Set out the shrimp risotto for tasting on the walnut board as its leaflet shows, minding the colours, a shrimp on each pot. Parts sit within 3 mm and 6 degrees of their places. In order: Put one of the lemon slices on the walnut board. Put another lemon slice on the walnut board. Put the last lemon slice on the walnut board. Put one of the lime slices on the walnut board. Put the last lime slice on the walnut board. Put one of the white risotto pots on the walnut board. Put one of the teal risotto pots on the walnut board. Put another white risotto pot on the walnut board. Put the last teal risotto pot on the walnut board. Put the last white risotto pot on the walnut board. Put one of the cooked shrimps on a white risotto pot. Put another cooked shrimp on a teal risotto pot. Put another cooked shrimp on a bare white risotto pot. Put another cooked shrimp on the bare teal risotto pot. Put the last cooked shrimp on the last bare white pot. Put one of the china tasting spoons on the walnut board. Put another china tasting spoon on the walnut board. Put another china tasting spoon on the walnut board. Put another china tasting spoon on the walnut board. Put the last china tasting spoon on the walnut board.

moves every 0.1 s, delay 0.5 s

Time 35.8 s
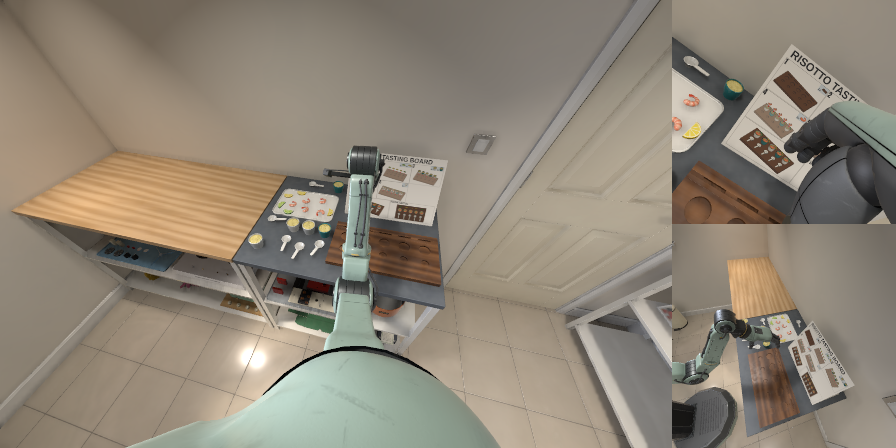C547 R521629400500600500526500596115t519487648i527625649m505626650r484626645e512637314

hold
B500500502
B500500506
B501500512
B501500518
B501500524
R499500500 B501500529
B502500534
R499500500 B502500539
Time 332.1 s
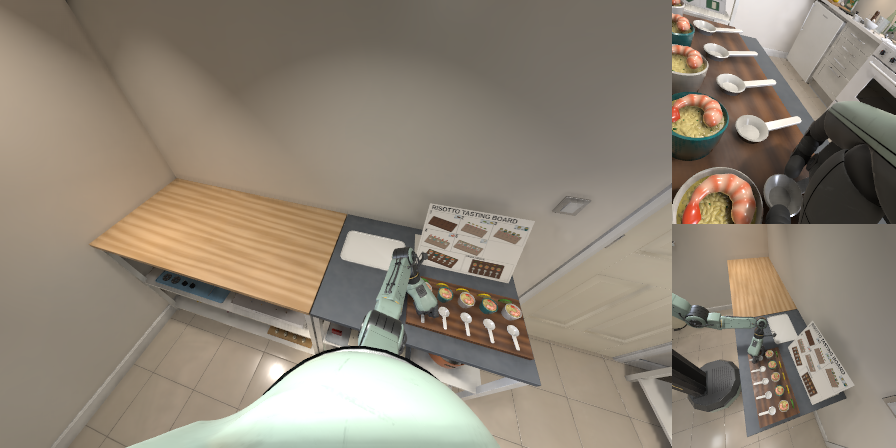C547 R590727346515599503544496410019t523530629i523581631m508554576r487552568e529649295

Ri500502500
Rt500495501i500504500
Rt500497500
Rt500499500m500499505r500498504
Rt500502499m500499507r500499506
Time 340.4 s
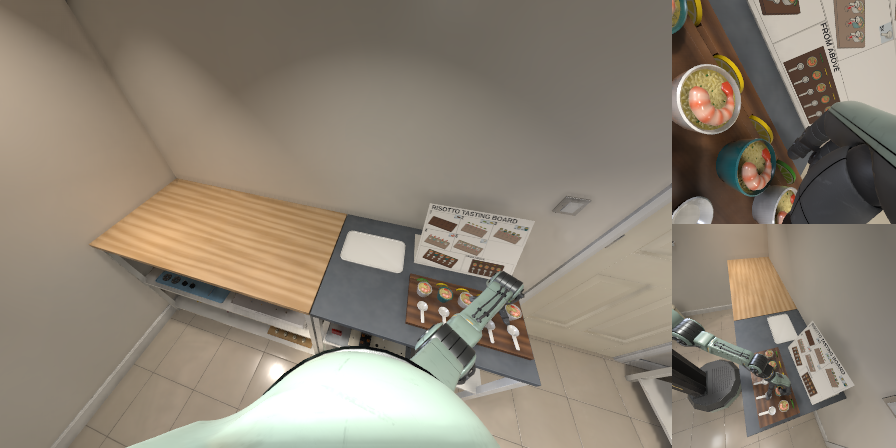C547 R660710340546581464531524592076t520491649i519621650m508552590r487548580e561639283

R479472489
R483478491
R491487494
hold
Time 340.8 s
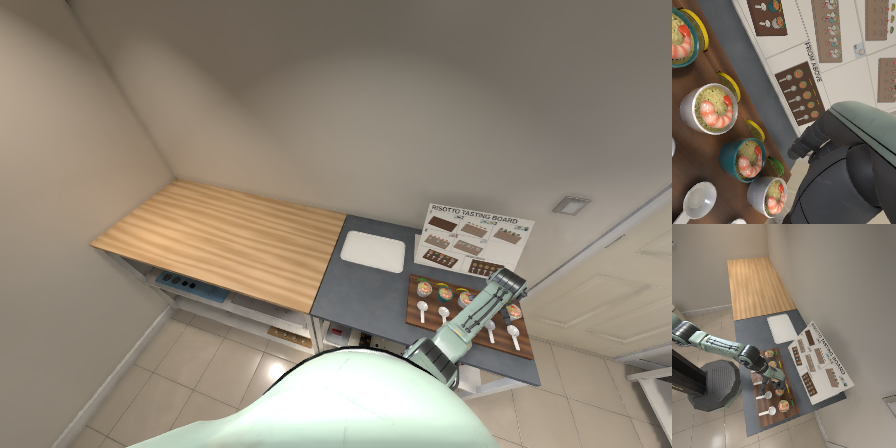C547 R652698335546581464530523592076t520491649i519621650m508552590r487548580e552648277

R500500500
hold
hold
hold
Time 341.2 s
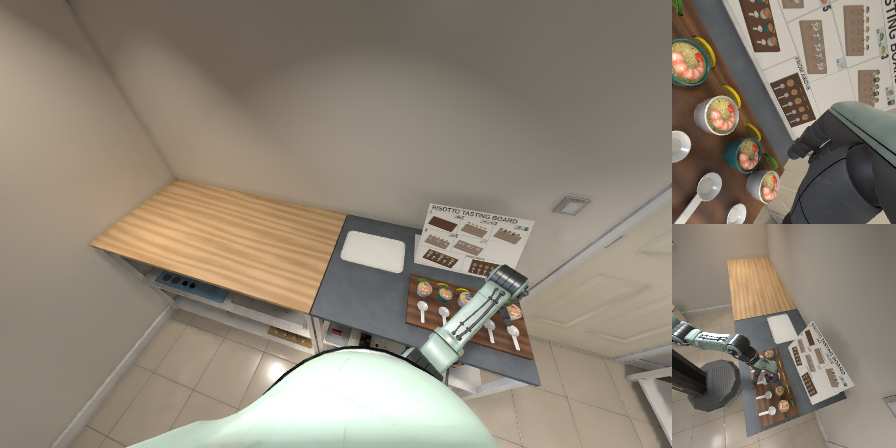C547 R644687331546581465531523592076t520491649i519621650m508552590r487548580e546653273

hold
R500499500
hold
hold
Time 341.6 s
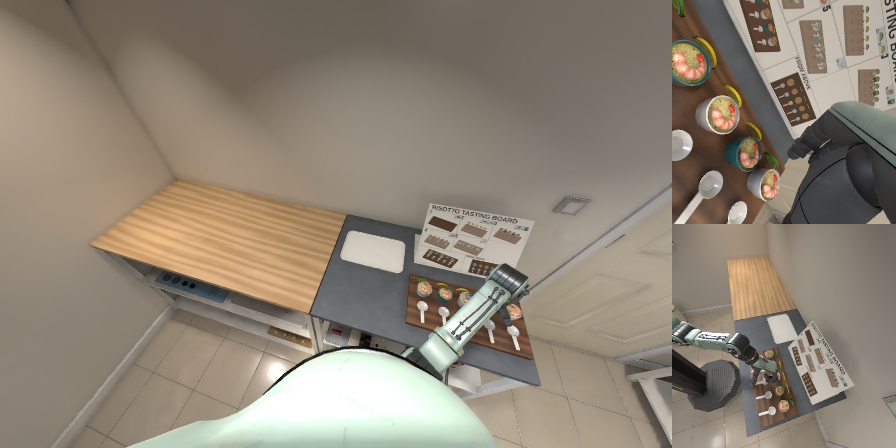C547 R643686331545581464531524592076t520491649i519621650m508552590r487548580e546653273

hold
hold
hold
hold
hold
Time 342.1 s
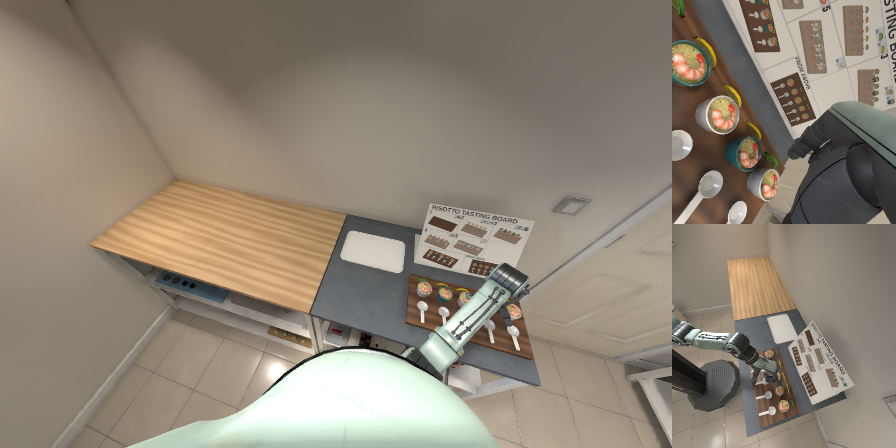C547 R643686331545581464531524592076t520491649i519621650m508552590r487548580e546653273

hold
hold
hold
hold
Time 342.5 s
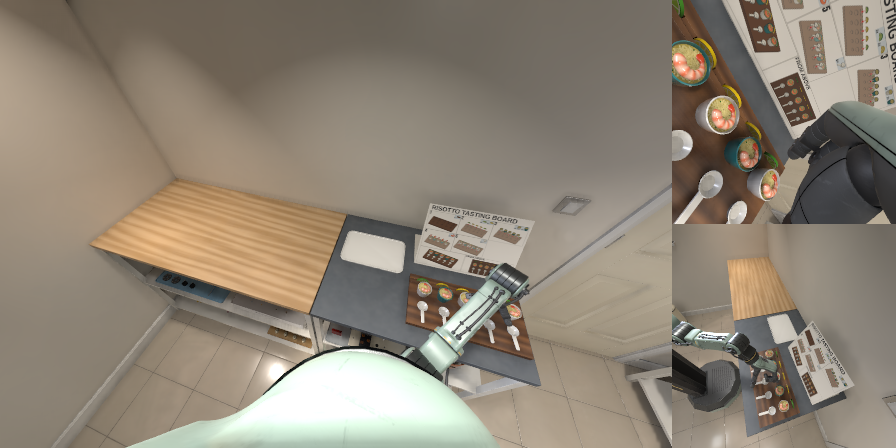C547 R643686331545581464531524592076t520491649i519621650m508552590r487548580e546653273

hold
hold
hold
hold
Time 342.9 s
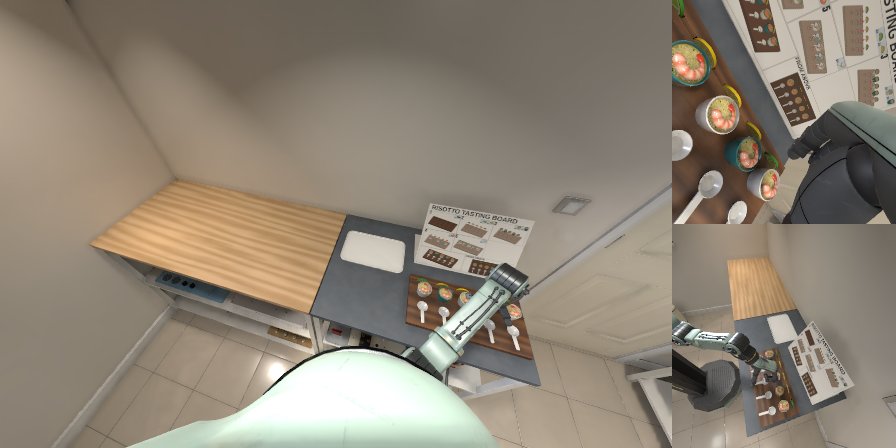C547 R643686331545581464531524592076t520491649i519621650m508552590r487548580e546653273

done
